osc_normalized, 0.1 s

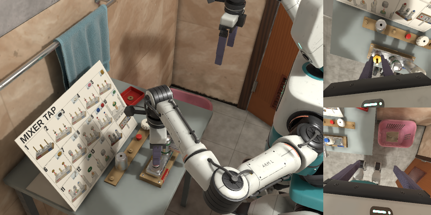R 389 -86 269, 0 0 -100, 0 -100 0, 128. L 444 354 99, 0 0 -100, 47 -88 0, 28. Camera 167 950 942, 30 -66 -69, -89 -45 4

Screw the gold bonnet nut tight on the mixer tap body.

[0.000, 0.000, 0.000, 0.000, 0.000, 0.000, -1.00, 0.000, 0.000, 0.000, 0.000, 0.000, -0.301, 1.00]
